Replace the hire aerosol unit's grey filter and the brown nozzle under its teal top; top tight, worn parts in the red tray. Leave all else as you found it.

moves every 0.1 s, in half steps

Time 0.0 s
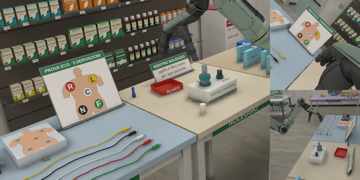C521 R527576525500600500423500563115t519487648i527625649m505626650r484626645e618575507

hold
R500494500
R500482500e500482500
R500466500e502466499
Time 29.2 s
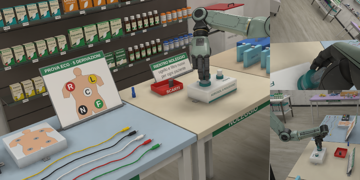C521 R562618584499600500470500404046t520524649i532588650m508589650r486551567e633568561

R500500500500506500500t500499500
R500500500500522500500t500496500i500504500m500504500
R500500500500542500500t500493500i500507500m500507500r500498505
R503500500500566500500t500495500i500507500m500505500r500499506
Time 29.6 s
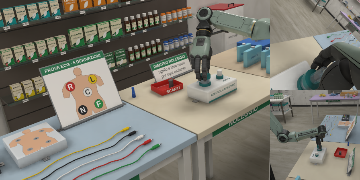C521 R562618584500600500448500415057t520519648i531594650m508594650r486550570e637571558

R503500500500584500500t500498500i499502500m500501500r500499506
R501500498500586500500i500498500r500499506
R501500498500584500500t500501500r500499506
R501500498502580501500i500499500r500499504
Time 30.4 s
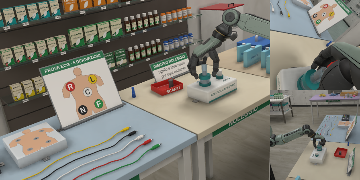C521 R562618583501600500401501516057t519518648i531594650m508594650r486549580e661580537

R500502500500560500500
R500502497500558500500
R498500499502558501500
R500500500502558501500
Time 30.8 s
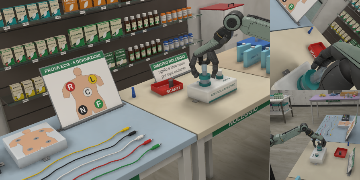C521 R562618584500600500419500558057t519518648i531594650m508594650r486549580e665580533

R501500498500558500500
R498500499501558498500
R497500500501560498500
R498502499498564499500
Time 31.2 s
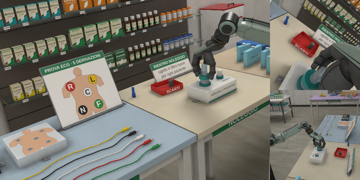C521 R562618584500600500453500588057t519518648i531594650m508594650r486549580e661580533

R498500499498568499500
R498500499500572500500
R498500499500576500500
R498500499500582497500
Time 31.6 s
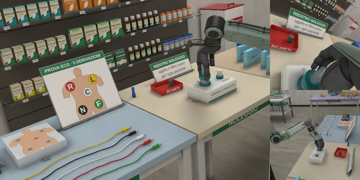C521 R562618583499600500509500600057t519518648i531594650m508594650r486549580e649578535

R497500500498578496500
R499500502498564499500
R500500500498544499500
R501500498498520499500
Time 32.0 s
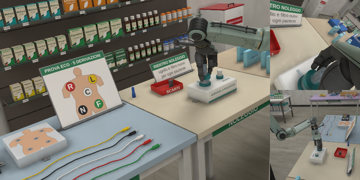C521 R561618583499600500549500587057t519518648i531594650m508594650r486549580e635574537

hold
R502500501
hold
hold
